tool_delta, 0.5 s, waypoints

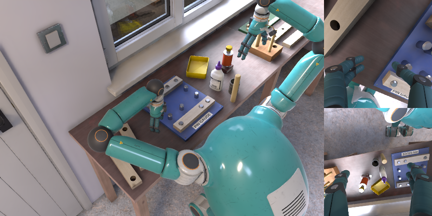R 364 756 991, 0 100 0, -80 0 -60, 126, tips 0 -75 146, 12 74 147, -12 74 147. L -64 1013 793, 0 100 1, 31 -1 95, 63, tips 0 40 145, 12 -39 147, -12 -39 147. Base. Camera 1095, -4 75 66, 100 5 0

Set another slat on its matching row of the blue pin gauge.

R500500500 L577415519501500571501t500500500i500500500m500500500 B500500500
